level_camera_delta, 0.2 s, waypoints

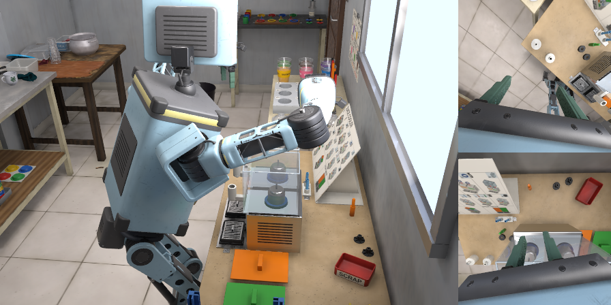R 288 760 1402, 10 100 0, 9 0 -100, 34. L -28 708 1859, 0 100 0, 35 0 -94, 92. Base. Camera 1109, -2 50 87, 100 3 0

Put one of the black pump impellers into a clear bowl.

R580590420501485491500 L500499500 B500500500
